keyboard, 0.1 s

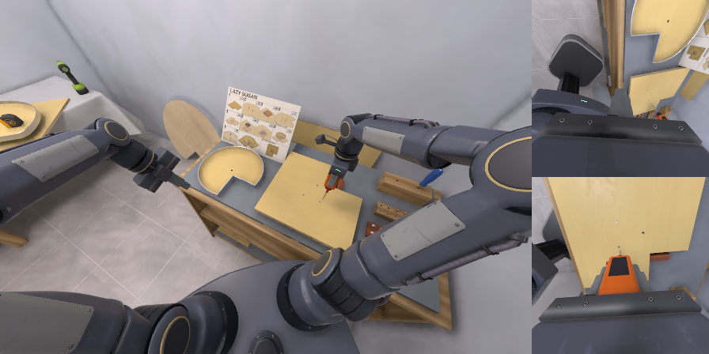R 245 514 394, 0 100 0, 48 0 88, 42. L -251 448 319, 41 91 11, 52 -33 79, 0. Base. Head -14 52. Camera 739, 0 79 62, 100 0 0

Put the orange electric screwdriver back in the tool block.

R> d17 r12 w5 x10
